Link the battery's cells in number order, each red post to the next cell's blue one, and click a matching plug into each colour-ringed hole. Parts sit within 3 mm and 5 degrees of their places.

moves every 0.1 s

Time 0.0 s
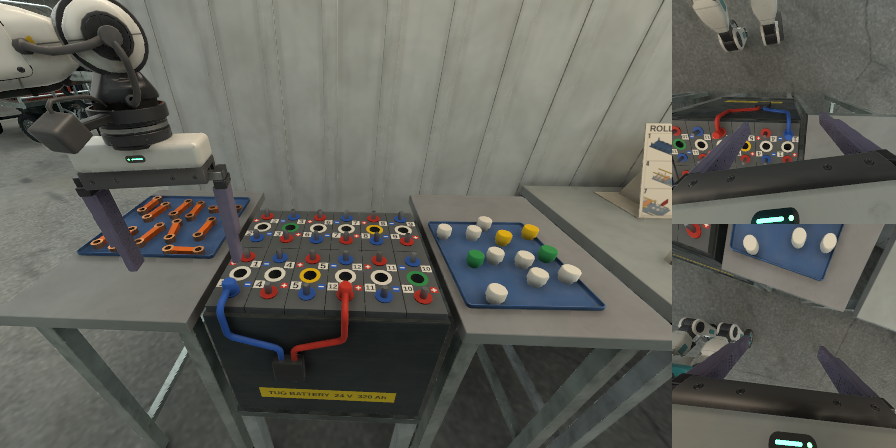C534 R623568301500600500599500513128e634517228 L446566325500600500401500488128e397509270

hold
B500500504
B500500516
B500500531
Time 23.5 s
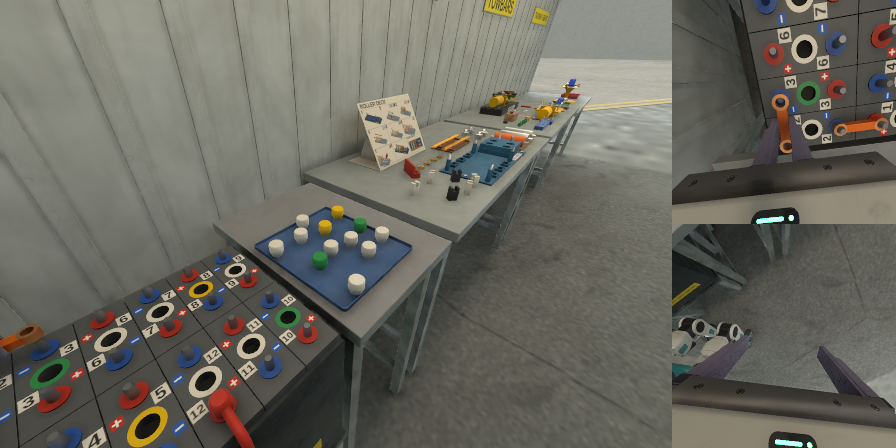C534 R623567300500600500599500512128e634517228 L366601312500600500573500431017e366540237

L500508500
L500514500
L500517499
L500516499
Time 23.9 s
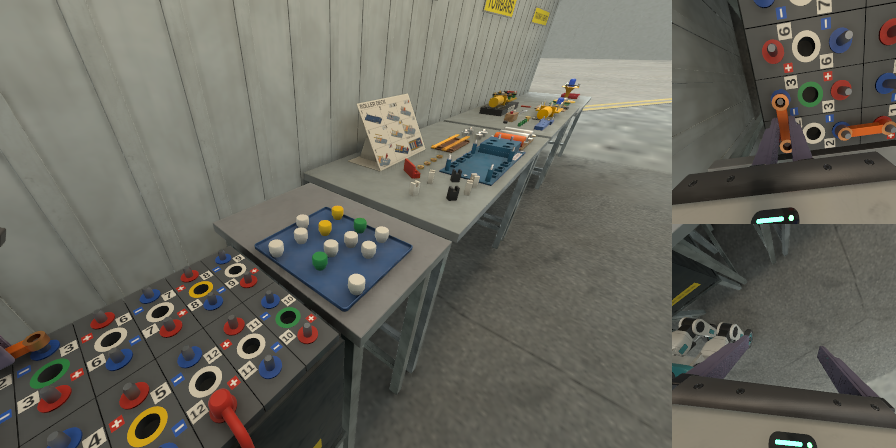C534 R623567300500600500599500513128e634517228 L367607312500600500573500431017e366541236

L500513500500500500512
L500508500
hold
hold
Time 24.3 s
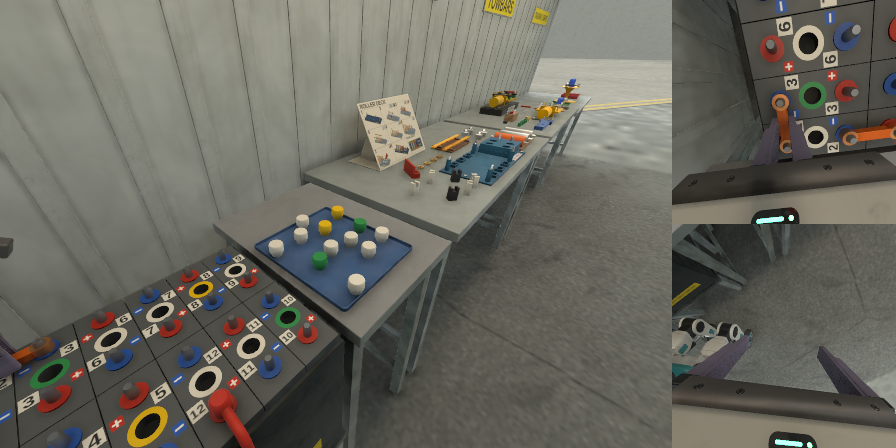C534 R623567300500600500599500512128e634517228 L366610312500600500573500431023e366542236

hold
hold
hold
hold
L500490500
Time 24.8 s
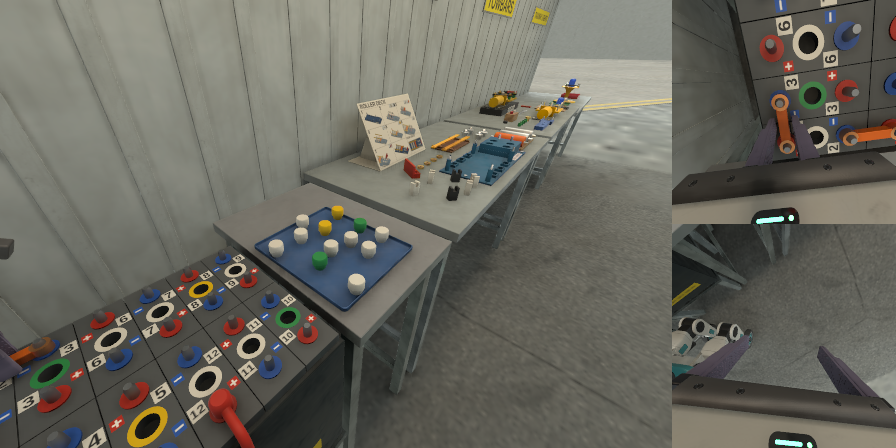C534 R623567300500600500599500513128e634517228 L366610312500600500573500431029e366542236

L498480499500499500500
L490476491501494499500
L480478481501488499500
L471486472502484499500
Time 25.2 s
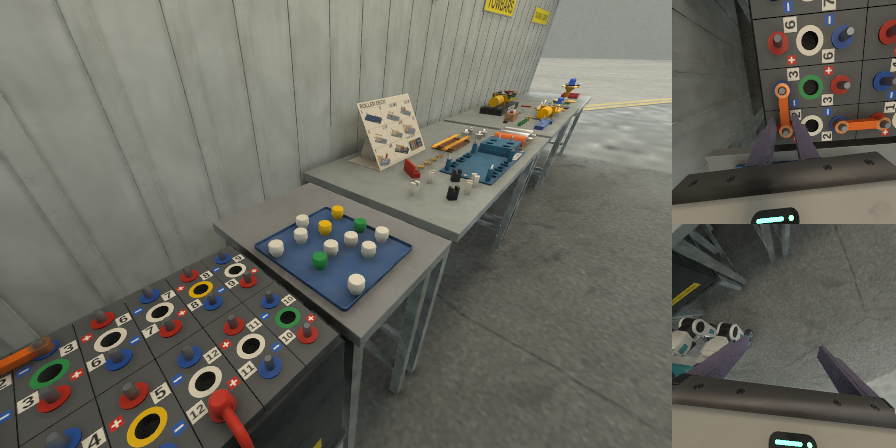C534 R623567300500600500599500512128e634517228 L362601308501600501579500438029e365541232

L467494468502482498500
L465499467502481498500
L464500467502481499500
L464500466502481499500
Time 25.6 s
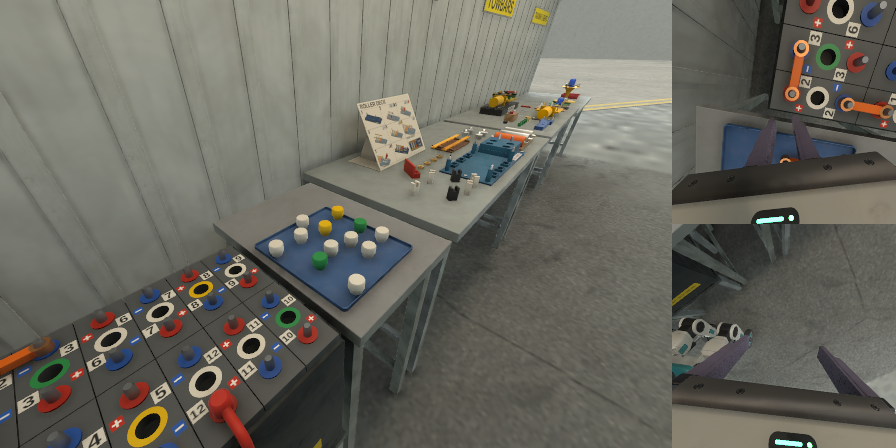C534 R623567300500600500599500512128e634517228 L347600294502600505593500462029e363541217

L464500466502481499500
L464501467503481500500
L464501467503481500500
L465500466502481500500
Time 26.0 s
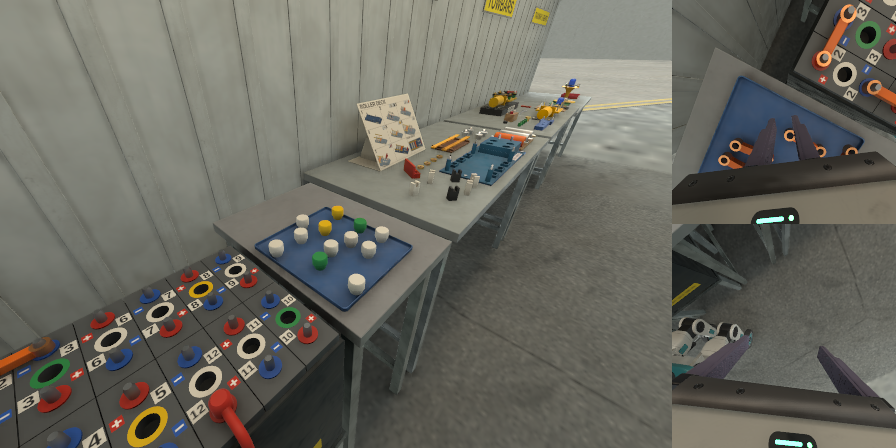C534 R623567300500600500599500512128e634517228 L331600279501599510600500490029e363541205

L465500466502481500500
L464500467503481501500
Re500500501 L464500467503481501500e503504485
L464500467502481501500
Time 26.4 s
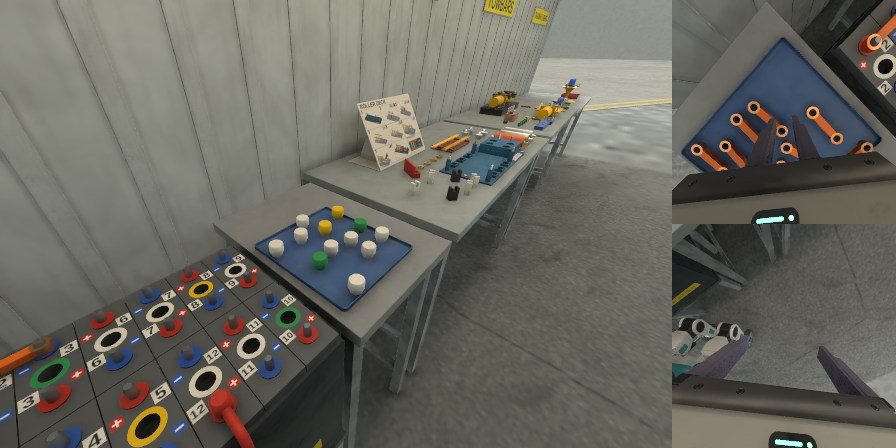C534 R623567300500600500599500513128e634517228 L316600265498599514598499519029e364541197

L464500467502481501500
L465502466502481502500
L465503467502482502500
L467505470502483502500
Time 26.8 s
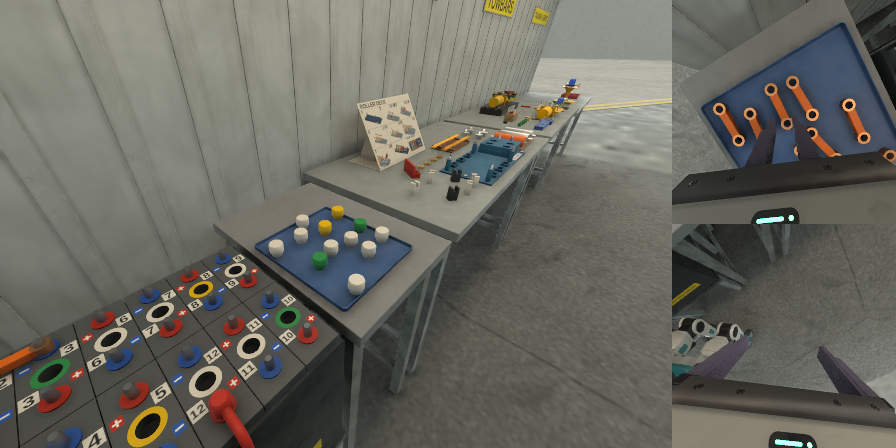C534 R623567300500600500599500513128e634517228 L300601250492598516589500546029e365542195

L471508473502484502500
L478508479501488502500
L485506486501492501500
L492506494500496501500
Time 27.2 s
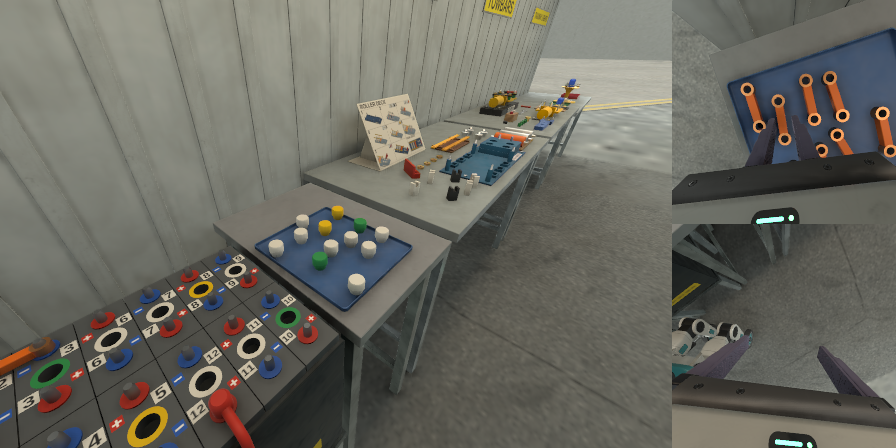C534 R623567300500600500599500513128e634517228 L290604241488598517579499562029e365542195

L497506498
hold
hold
hold
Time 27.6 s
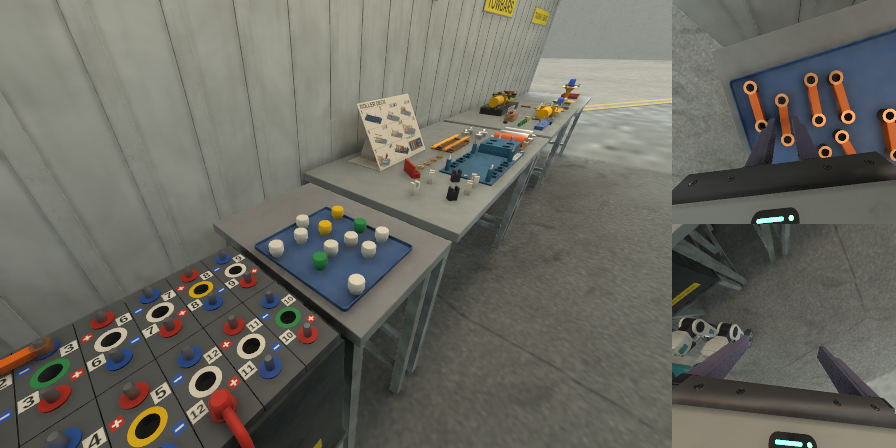C534 R623567300500600500599500512128e634517228 L289605240487598516578500563029e365542195

L500516501
L500529501500500500471
L500523500
L500509500
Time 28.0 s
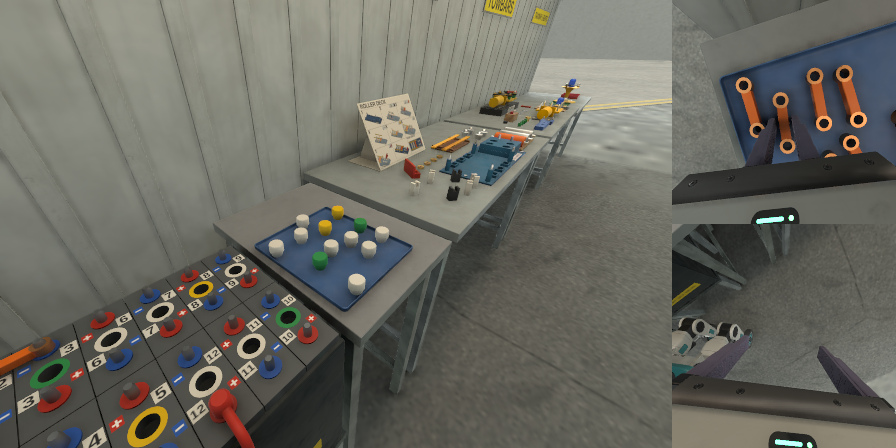C534 R623567300500600500599500513128e634517228 L289614241487598516578500563029e365542195

L500502500
hold
hold
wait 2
L500491500
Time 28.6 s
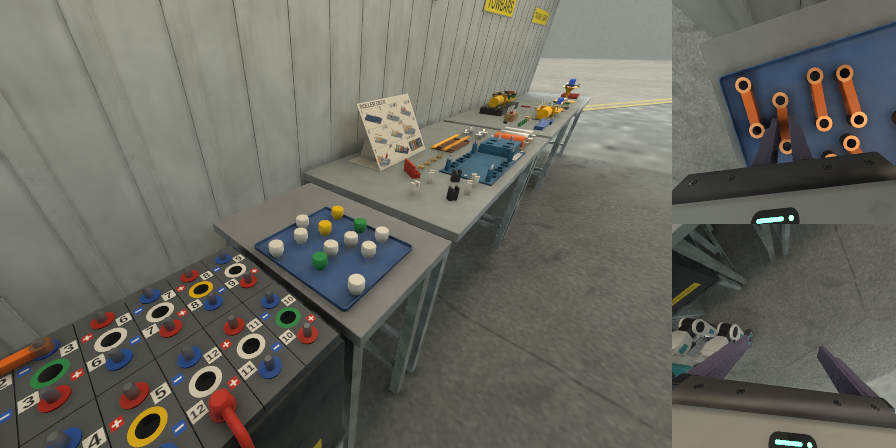C534 R623567300500600500599500513128e634517228 L289614241487598516578500563017e365542195

L502480501e502501498
L509470505500499500500e502501492
L518465509e504501487
L531473514500499500500
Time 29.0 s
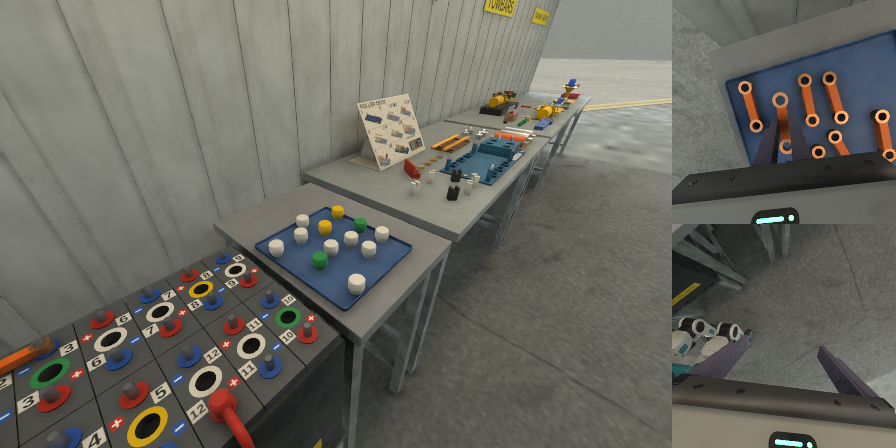C534 R623567300500600500599500512128e634517228 L293602242486598516577501563017e366542192

L542485519500498499500
L548494522500498499500
L549498524
L550500524501499499500e506503489
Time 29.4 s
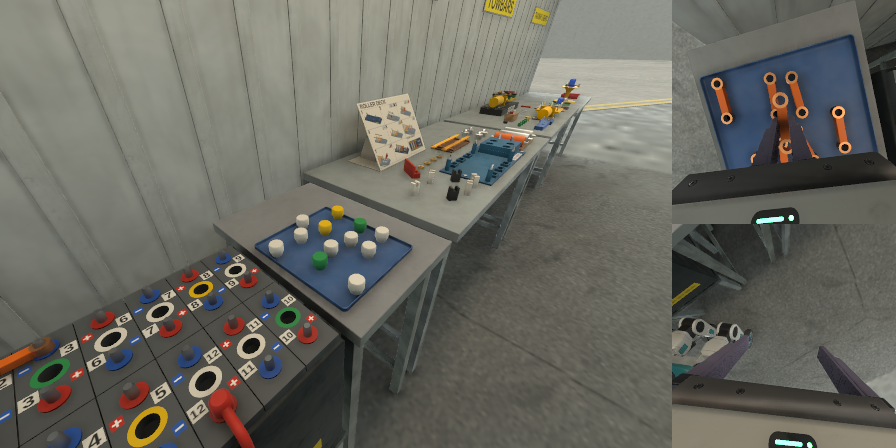C534 R623567300500600500599500512128e634517228 L312598251485598515576501565017e369542183

L550501523501498499500e503504494
L550501523e501501498
L550501524500499498500e499499502
L550501523500498498500e498500504
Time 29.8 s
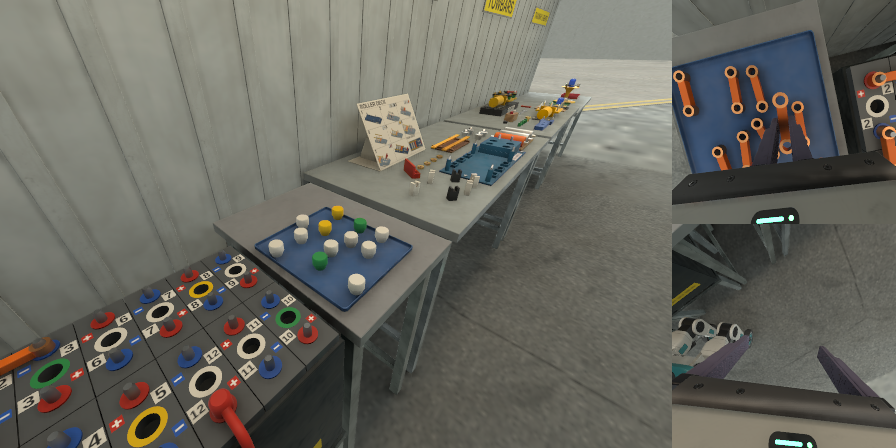C534 R623567300500600500599500512128e634517228 L334598261485598515574501567017e370543181

L550500523e496500509
L549500524500499499500
L549500524500499499500
L549500523500498499500
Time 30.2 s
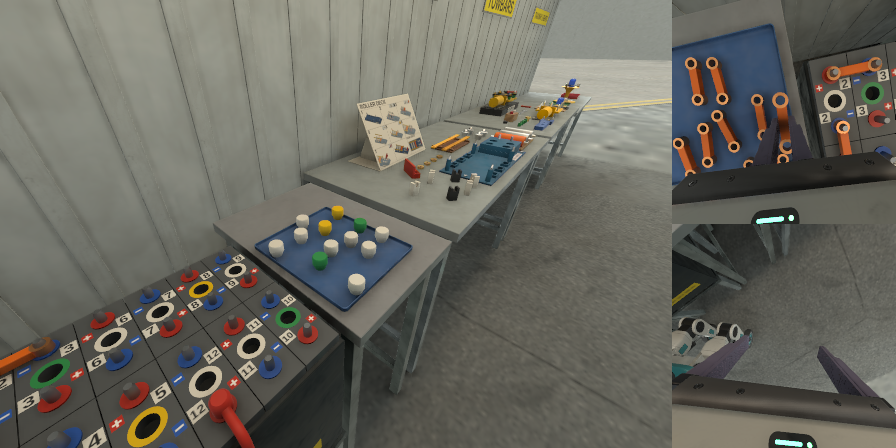C534 R623567300500600500599500512128e634517228 L355598271485598515573500569017e368542186

L549500522
L549500523500499500500
L549500523500498500500
L549500523
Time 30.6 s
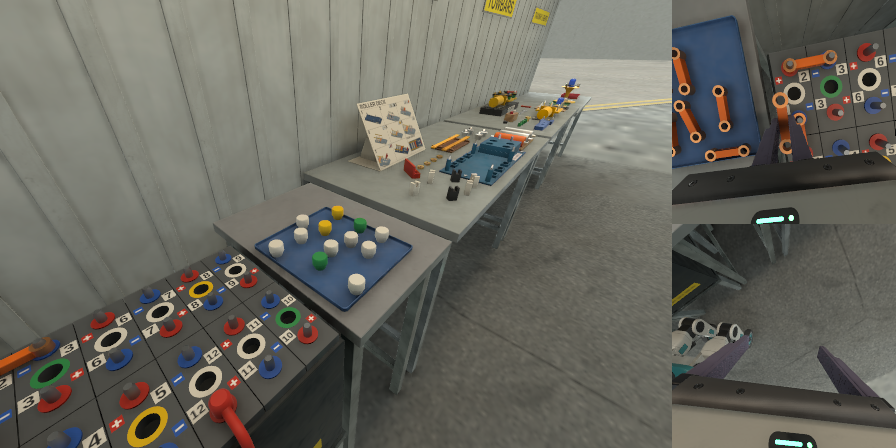C534 R623567300500600500599500513128e634517228 L377598281484598514571501571017e364541200

L548500522500498499500
L545499521
L540500519500499499500
Re500500501 L531500515e502497533
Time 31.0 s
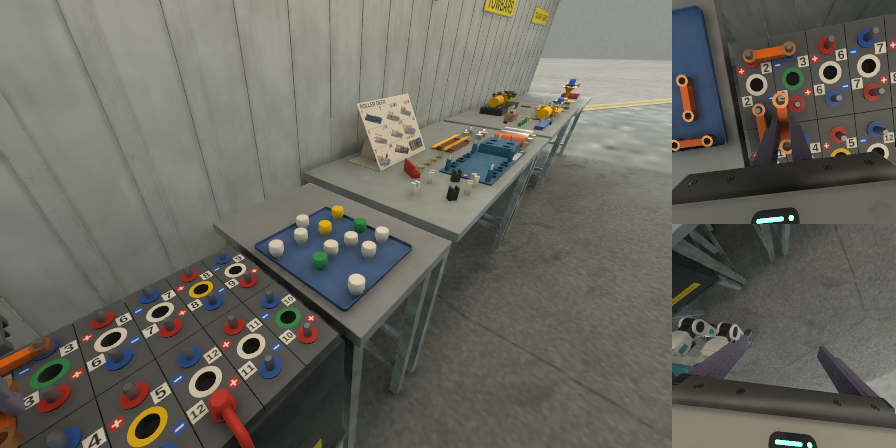C534 R623567300500600500599500513128e634517228 L396598290485598514569501572017e363541220

L521501510
L511503505501499500500
L504506501
hold
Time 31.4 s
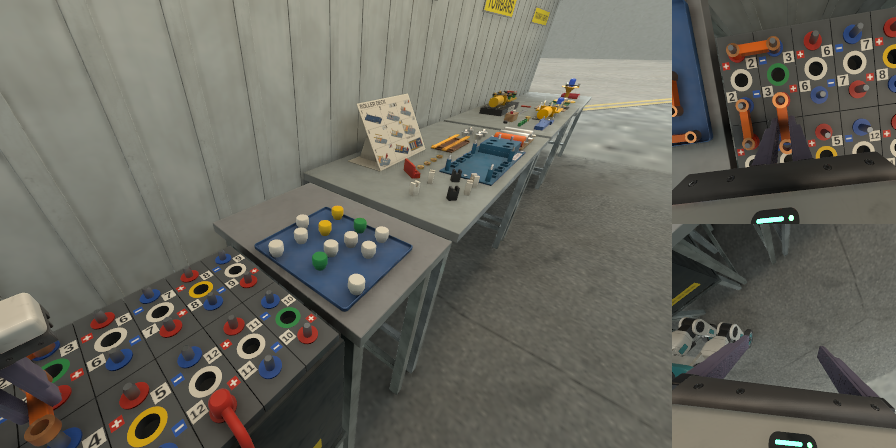C534 R623567300500600500599500513128e634517228 L402600292484598514568500573017e364541226

hold
hold
hold
L499503501
L498508501500501500500
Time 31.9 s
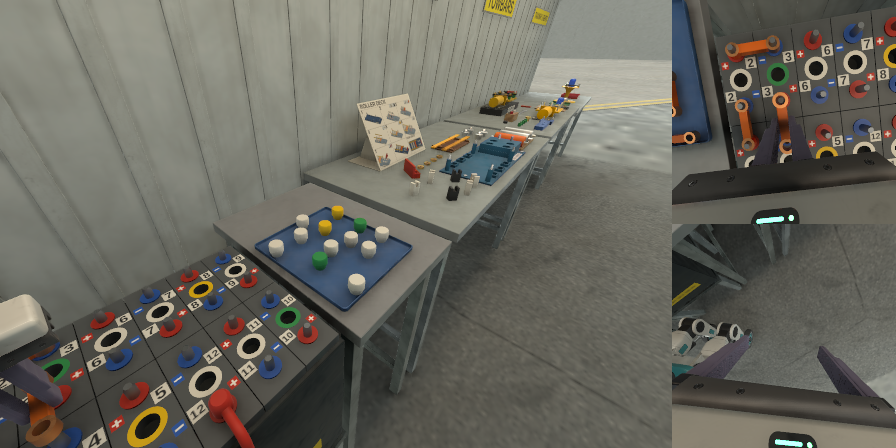C534 R623567300500600500599500512128e634517228 L402601292485598514568500573017e364541226

L499513500
L500517500
L500517500
L500513500500500500512
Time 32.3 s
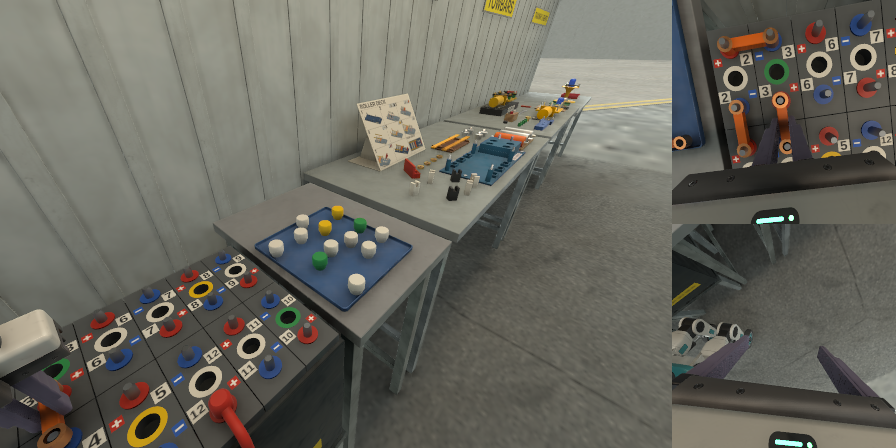C534 R623567300500600500599500512128e634517228 L402608293485598514569500572017e364542226

L500507500
hold
hold
hold
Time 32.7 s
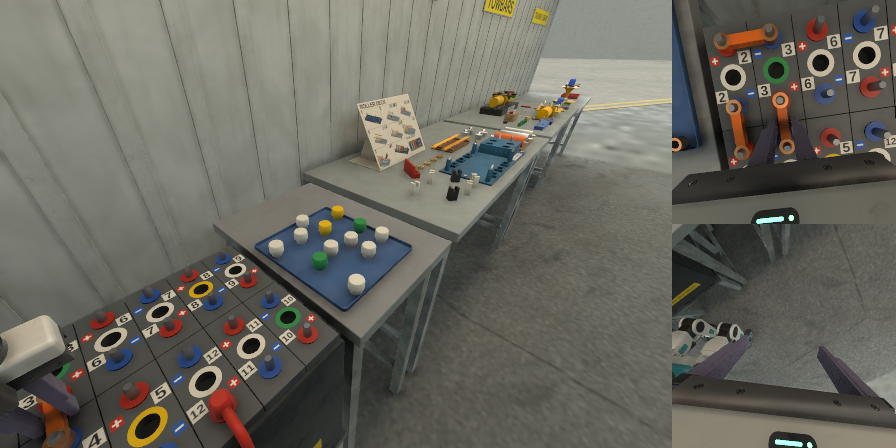C534 R623567300500600500599500512128e634517228 L402609293485598514569500572030e363543226

hold
hold
hold
L500490500
L498481498
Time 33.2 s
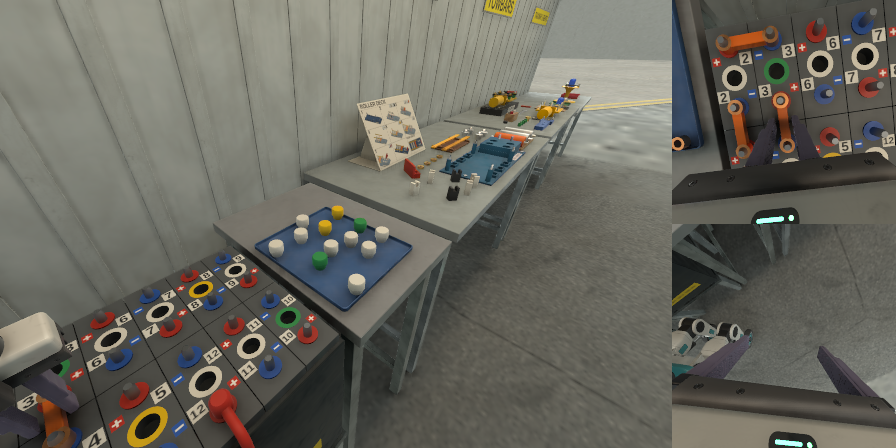C534 R623567300500600500599500513128e634517228 L402607292485598514569500572029e364542225

L488477489499499499500
L476479478498499498500
L468487470498499497500
L463495465497499497500
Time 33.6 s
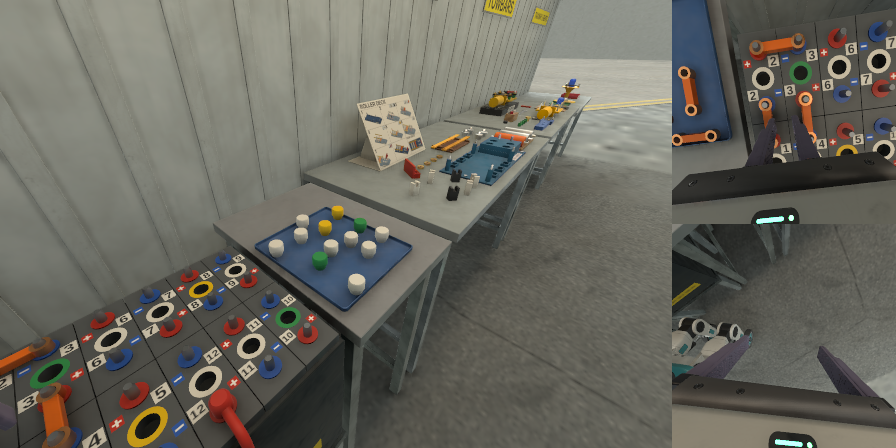C534 R623567300500600500599500512128e634517228 L391599283488599512568500573029e363541212

L461499463497498497500
L460500463497498497500e509502451
L460500463497498497500e511504456
L461500463497499497500e514503461
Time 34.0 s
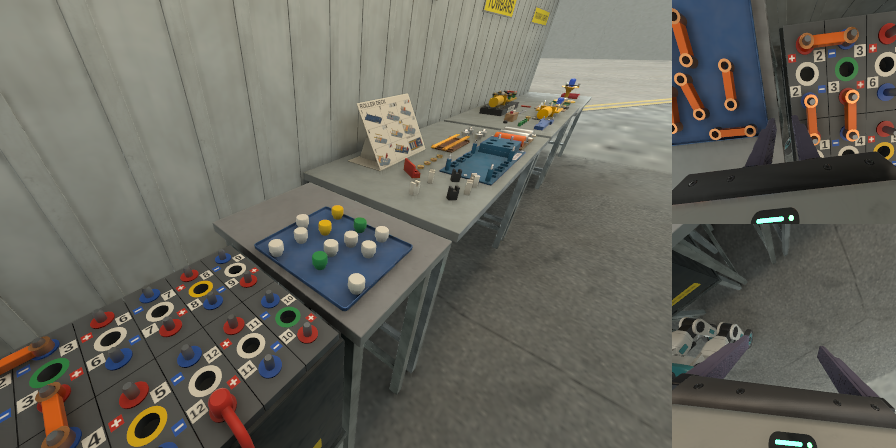C534 R623567300500600500599500512128e634517228 L373599266493599507566499575029e367541190

L461500463497499497500e515503465
L461500463496498497500e513504471
L461500463496498498500
L460501463497499498500
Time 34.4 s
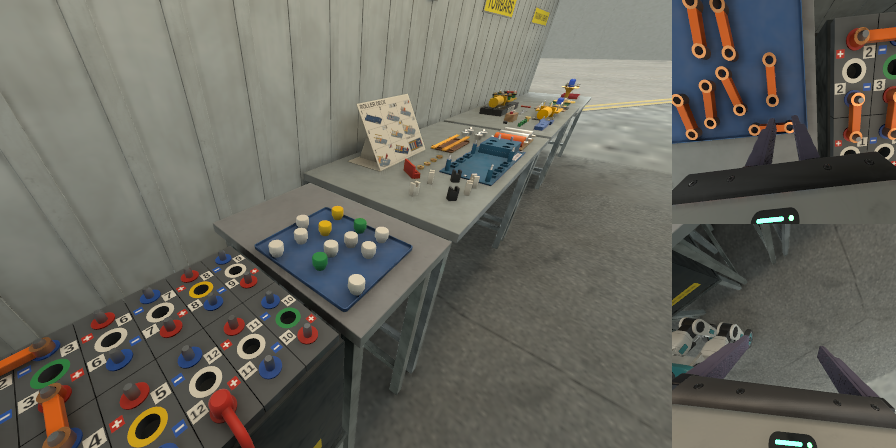C534 R623568300500600500599500513128e634517228 L356599250497600503564500576029e372543177

L460500463497499498500
L460500463497498497500
L461500464497498497500e504501494
L461500464497499498500e502501497
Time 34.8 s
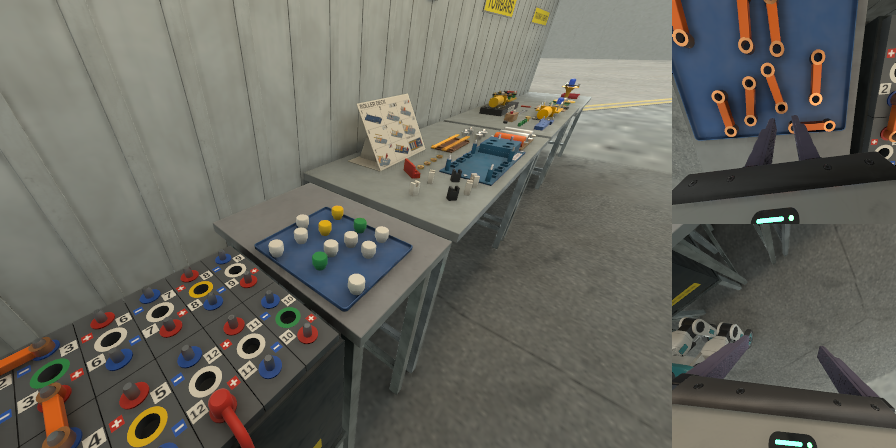C534 R623567300500600500599500513128e634517228 L339599234503600499563499578029e375542171

L461502463497499498500e500499500
L461504464497498498500e497497504
L464508467497499498500e496498507
L468511471497499498500e494498509
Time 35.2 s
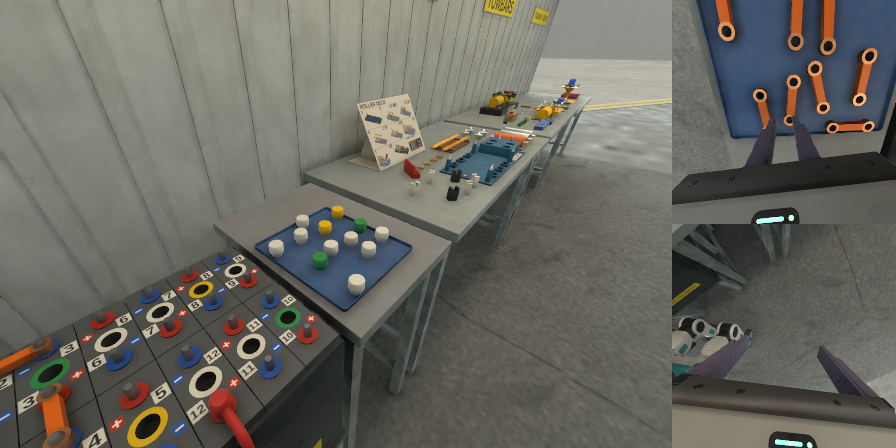C534 R623568300500600500599500513128e634517228 L323602219508600496561499579029e375542173

L475510478e495499509
L483507485498500500500
L491506493
L497506498
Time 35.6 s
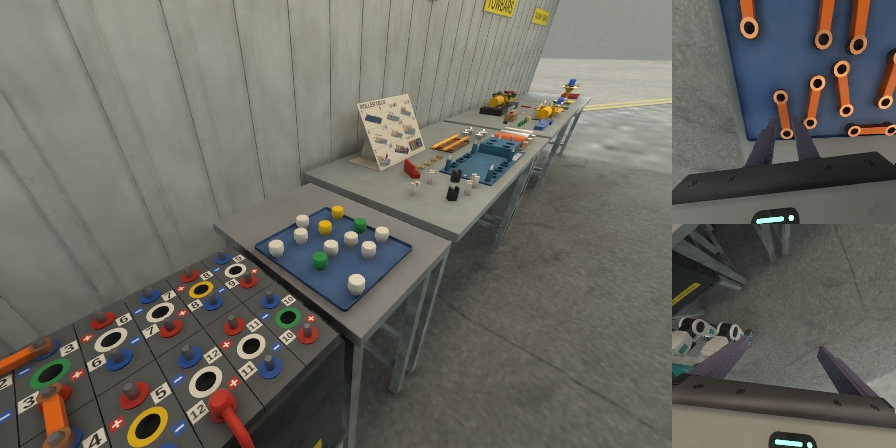C534 R623568300500600500599500513128e634517228 L317605214509599494561500579029e373542176

hold
hold
hold
L500515501
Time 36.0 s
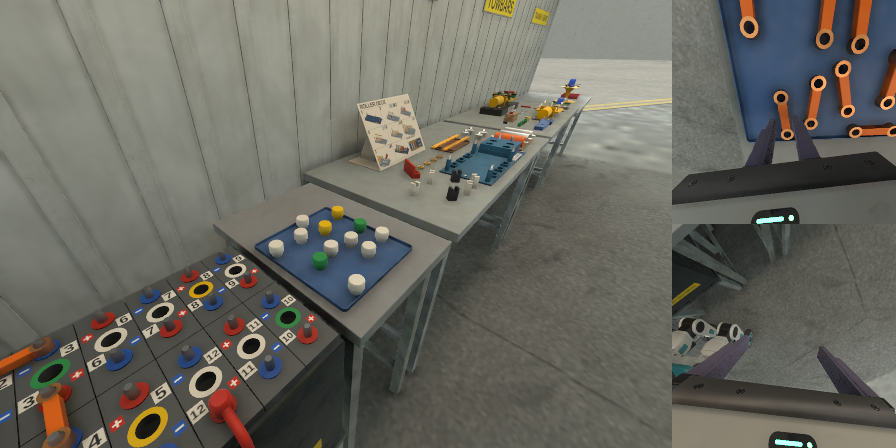C534 R623568300500600500599500513128e634517228 L316606214508599493561500579029e373542176

L500529501500500500470
L499523500
L499510500
hold
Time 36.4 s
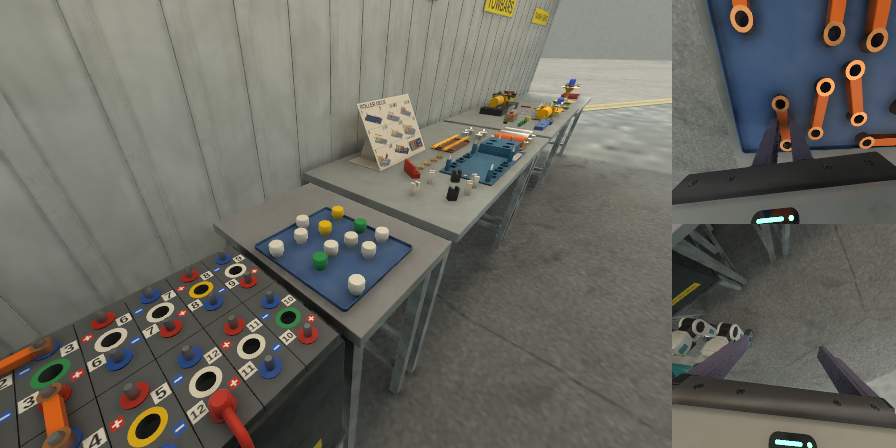C534 R623568300500600500599500512128e634517228 L316614214508599493561500579017e373543176

hold
hold
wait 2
L500491500
L502480501e501500498
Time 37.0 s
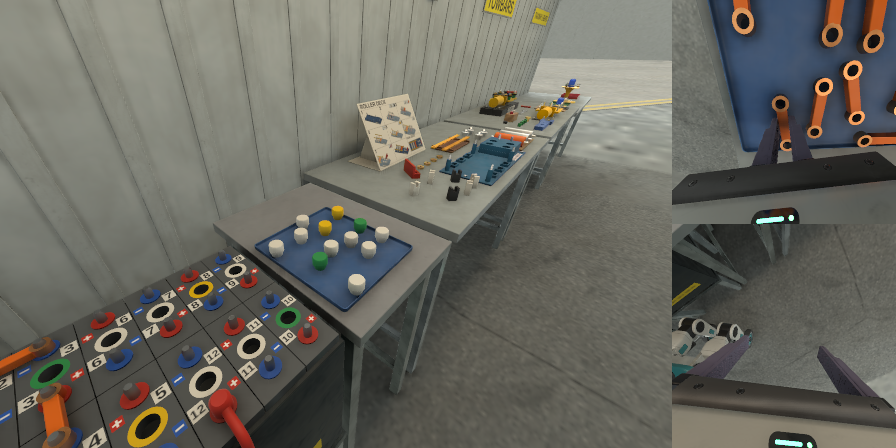C534 R623567300500600500599500513128e634517228 L316612214508599493561500579017e373542176

L509470504500506500500e502499495
L518466509500512500500e503496493
L530473515500516500500e507487490
L541485521500518499500e509481488
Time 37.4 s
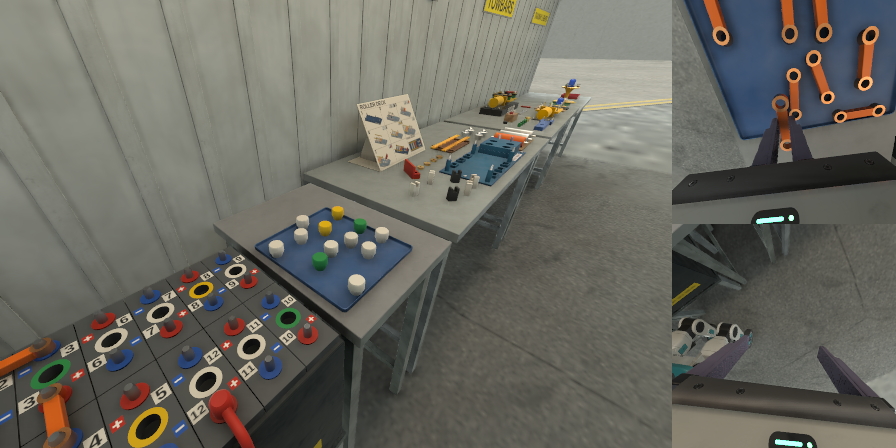C534 R623568300500600500599500513128e634517228 L326600219506600492575501567017e375540172

Re499500500 L547494523500518499500e508484488
L549498524500518499500e507492491
L549500524501518499500e504497495
L548501525500519498500e501500498
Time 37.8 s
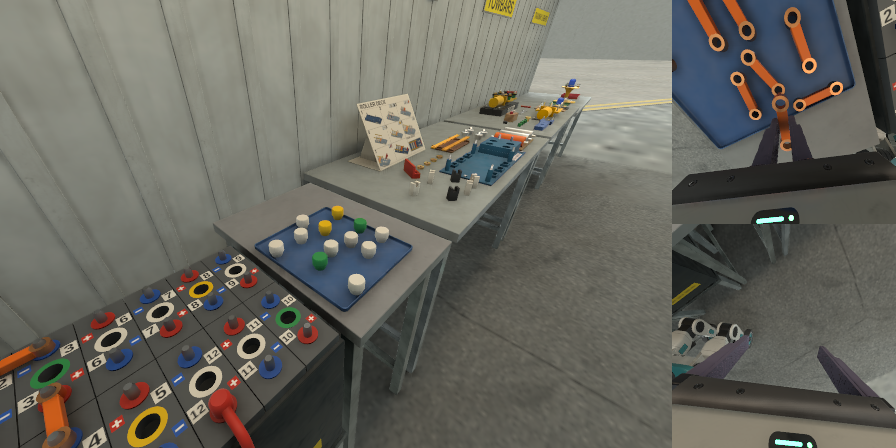C534 R623567300500600500599500512128e634517228 L347599229503599491590501544017e378535168

L548500525500519498500e497501504
L549500525500518499500e495503506
L549500525501518499500e493504509
L548500524500518499500e489504516
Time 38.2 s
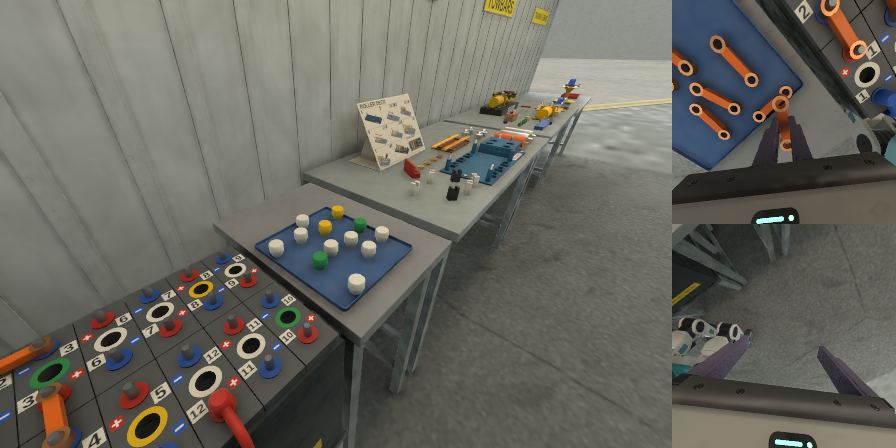C534 R623567300500600500599500512128e633517228 L368599239501599490599501517017e376536171

L548500524500518499500
L548500525500518499500
L549500525500518499500
L548500524500519499500
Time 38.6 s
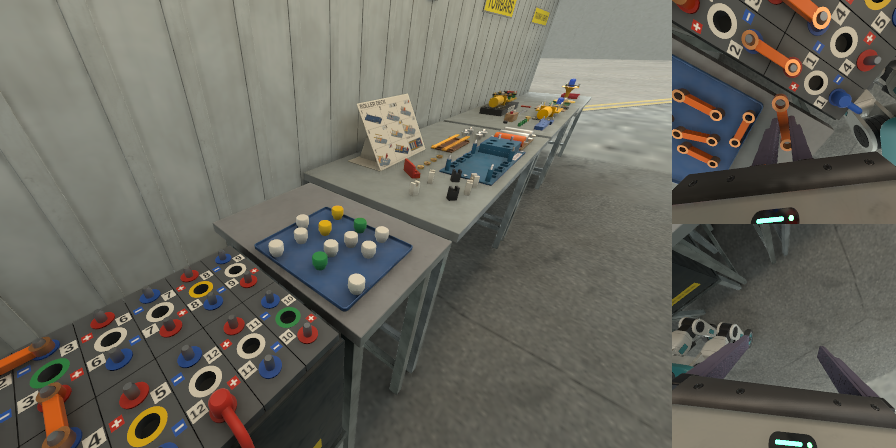C534 R623567300500600500599500513128e634517228 L389599249498599489599501489017e370537183

L548500524500519499500
L548500524500518499500
L548500524500518499500
L548500524501518499500
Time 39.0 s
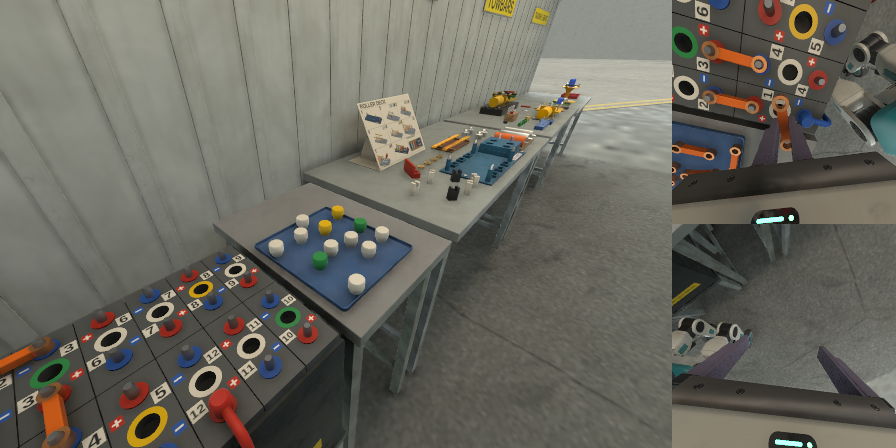C534 R623567300500600500599500513128e634517228 L410599260495599490593501462017e363540207

Re500500501 L548500524500518499500e501506571
L547499524500518499500
L544499523500517499500
L541500520500516499500
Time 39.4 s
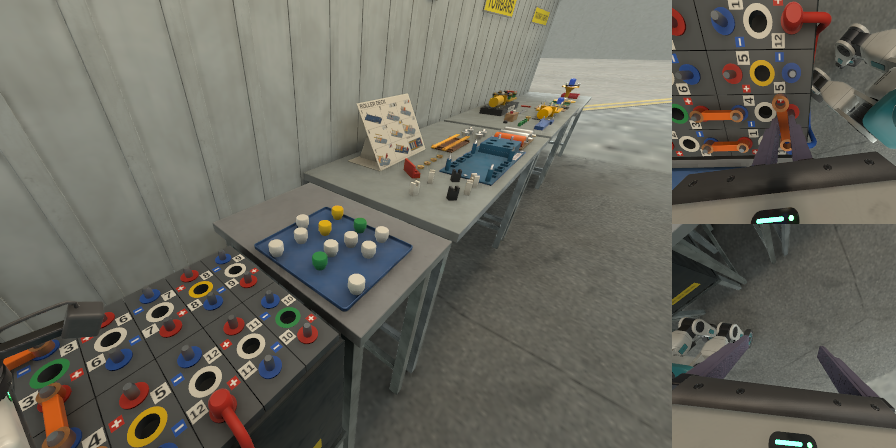C534 R623567300500600500599500513128e633517228 L429599269493599491579500439017e367543238

L531500515501512499500
L521501510501508499500
L511503505
L504505502500501500500
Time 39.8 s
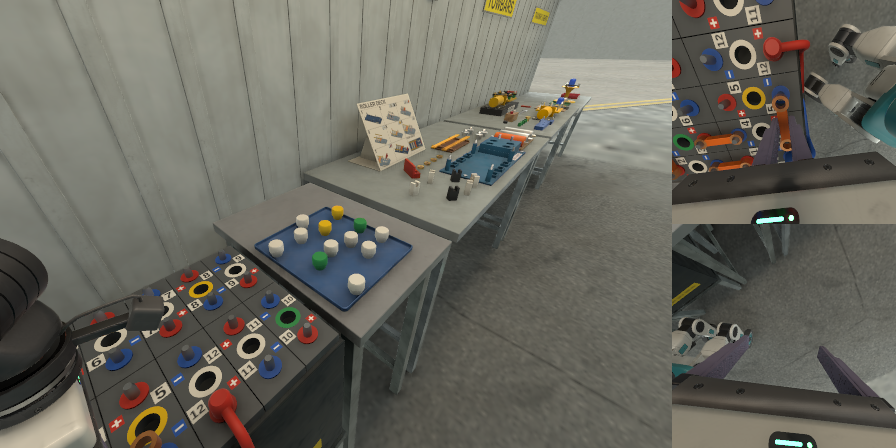C534 R623567300500600500599500513128e634517228 L437600273493599493573500432017e372544252

L500504500
hold
hold
hold
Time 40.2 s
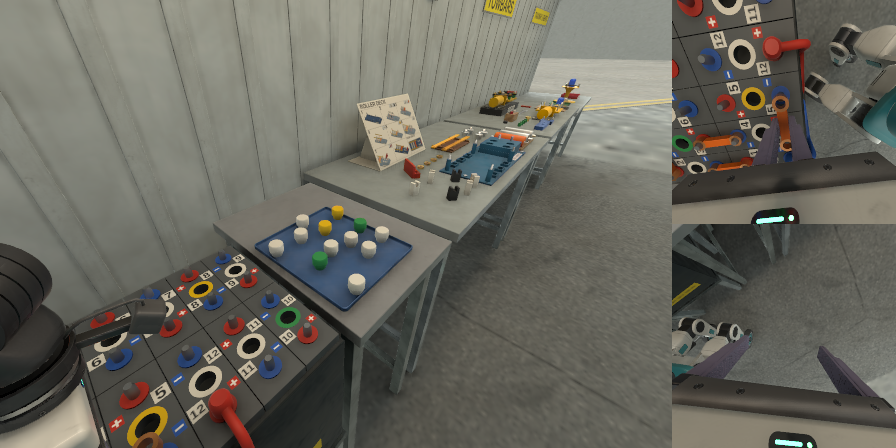C534 R623567300500600500599500512128e634517228 L437601273493599493573500431017e373545252

L501504501
L501508501
L501513501
L500517501
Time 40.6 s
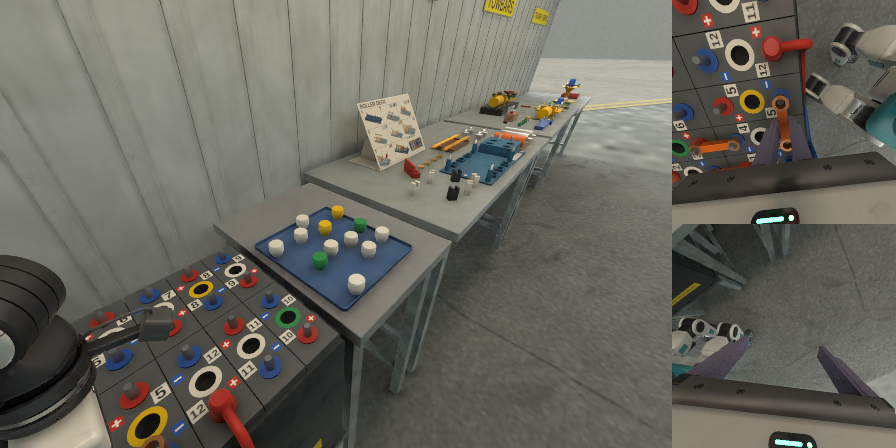C534 R623567300500600500599500512128e634517228 L438605274493599492573500431017e373546252

L500517500
L500513499500500500512
L500507499
hold
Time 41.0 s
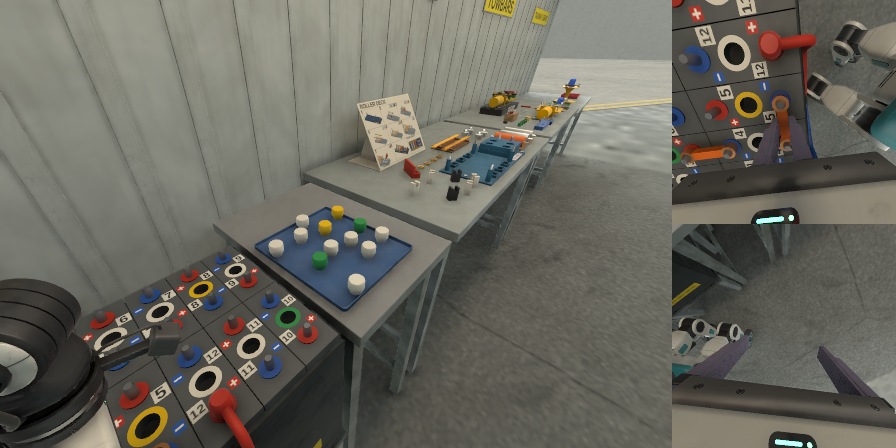C534 R623567300500600500599500512128e633517228 L438609273493599492573500431019e373549252

hold
hold
L500500500
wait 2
L500491500
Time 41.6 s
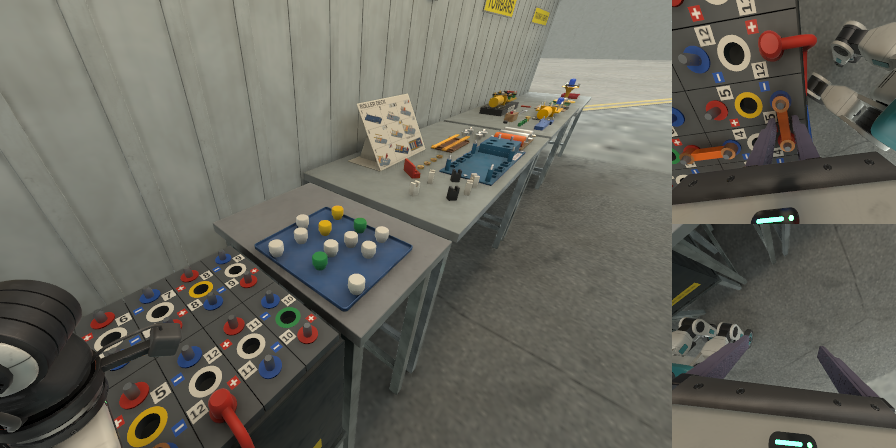C534 R623567300500600500599500513128e634517228 L438609273493599492573500431029e373549252

L498481499500499500500
L487477495500495500500
L473479490501490499500
L461486485501485499500
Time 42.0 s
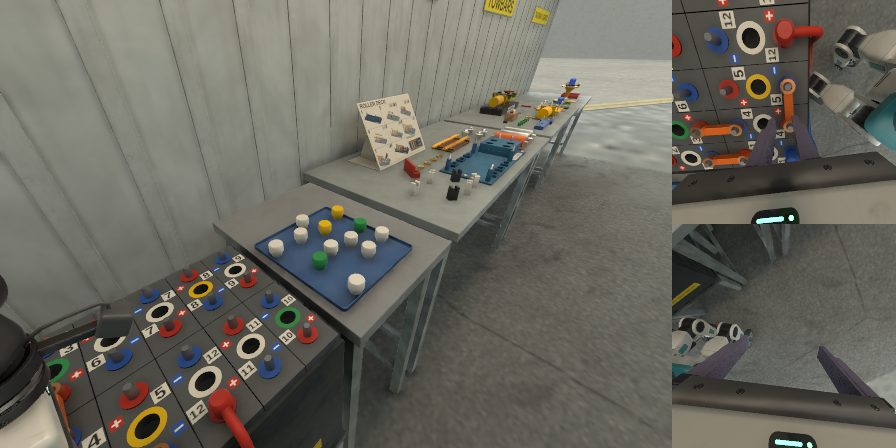C534 R623567300500600500599500512128e634517228 L430600271495600493580500440029e369545244

L454494481501483499500
L452499480500483500500
L452500480500483500500
L451500481501483500500
